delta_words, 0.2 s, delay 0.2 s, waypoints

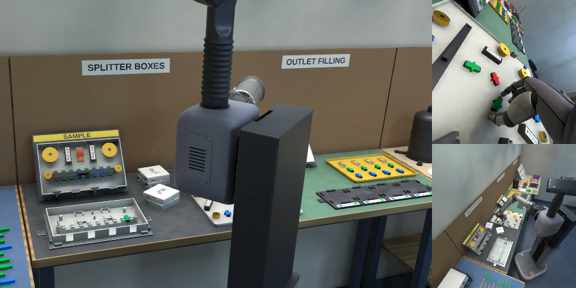R 44 839 1772, 0 100 0, 99 0 -15, 25, tips 13 14 104, 13 65 105, 5 37 62, -9 34 55. Base. Camera 857, 2 36 93, 100 -6 0

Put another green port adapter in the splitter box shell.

R down 2 tipaway 0 close 8t500505500i500493500m500500500r500500499 B500500500
